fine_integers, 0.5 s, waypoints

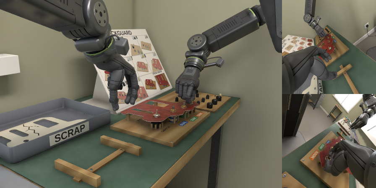R 464 -125 29, -2 5 -100, -42 91 5, 3, tips 14 28 89, 16 50 91, 5 37 60, -8 34 54, -18 33 49. L 383 178 108, 0 0 -100, -38 92 0, 40, tips 13 -13 104, 20 -66 105, 6 -65 105, -8 -34 56, -18 -33 50. Base. Camera -68 461 273, 78 -57 -26, -59 -81 1
46446,-12457,2932,6762,-30562,-840,300,1439,2764,8926,1593,4972,9069,494,3675,5973,-802,3362,5385,-1769,3287,4856,38322,17758,10794,6098,-30779,-3,3980,1282,-1310,10427,1960,-6567,10521,551,-6533,10489,-791,-3385,5556,-1769,-3259,5004,0,0,0

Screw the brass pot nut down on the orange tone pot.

46498,-12416,3129,2443,-31307,-1116,625,1430,2515,8949,1494,5259,9118,490,3675,5958,-801,3362,5449,-1738,3296,4918,38332,17778,10805,6102,-30776,-3,3937,1299,-1285,10426,1959,-6507,10520,502,-6611,10489,-869,-3386,5585,-1748,-3258,5007,2,-2,-1
